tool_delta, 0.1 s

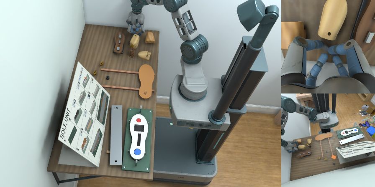R 55 1319 1439, 0 100 0, -74 0 67, 47, tips 0 -33 156, 14 0 150, 0 33 157, -13 0 150. Base. Camera 1357, 5 81 58, 100 -7 0

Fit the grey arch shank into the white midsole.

R500500497500500500485t500511496i500500500m500481493r500500500
